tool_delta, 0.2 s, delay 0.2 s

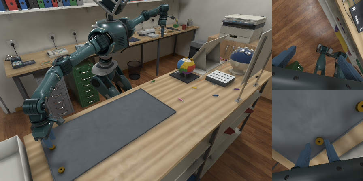R -405 588 464, -1 100 0, 16 0 -99, 36. L 233 358 1459, 0 100 0, -13 0 -99, 110. Base. Camera 642, -1 56 83, 100 2 0

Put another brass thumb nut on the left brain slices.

R501500499500500500500 L501499500500500500500 B492489500
